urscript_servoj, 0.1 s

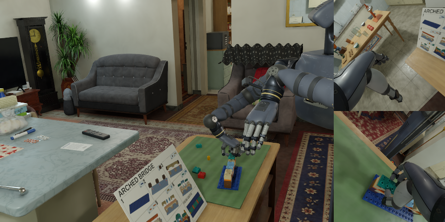R joints 0 59 -20 103 86 -99 -121, 301 -354 81, 1 0 -100, -80 60 0, 16, tips 17 25 107, 17 67 107, 6 45 63, -10 43 56, -22 42 51. L joints 95 41 -81 118 61 -105 95, 532 162 395, 0 0 -100, -91 -42 0, 96, tips 15 12 123, 21 -106 124, 4 -106 125, -13 -107 122, -28 -104 102. Torso joints 729. Base. Camera 1082 935 792, -31 -90 -29, -94 35 -6
servoj([0.0070, 1.0265, -0.3548, 1.7969, 1.5000, -1.7247, -2.1199]) # right
rq_move(213) # right
set_thumb([0.017, 0.025, 0.107]) # right
set_index([0.017, 0.067, 0.107]) # right
set_middle([0.006, 0.045, 0.063]) # right
set_ring([-0.010, 0.043, 0.056]) # right
set_little([-0.022, 0.042, 0.051]) # right
servoj([1.6523, 0.7165, -1.4174, 2.0656, 1.0592, -1.8264, 1.6660]) # left
rq_move(0) # left
set_thumb([0.015, 0.012, 0.123]) # left
set_index([0.021, -0.106, 0.124]) # left
set_middle([0.004, -0.106, 0.125]) # left
set_ring([-0.013, -0.107, 0.122]) # left
set_little([-0.028, -0.104, 0.102]) # left
set_torso([0.729])
set_base([0.000, 0.000, 0.0000])

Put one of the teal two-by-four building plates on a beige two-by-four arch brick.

servoj([0.0070, 1.0209, -0.3608, 1.7870, 1.4922, -1.7196, -2.1278]) # right
rq_move(254) # right
set_thumb([0.016, 0.037, 0.102]) # right
set_index([0.019, 0.055, 0.102]) # right
set_little([-0.021, 0.041, 0.052]) # right
set_base([0.000, 0.000, 0.0001])
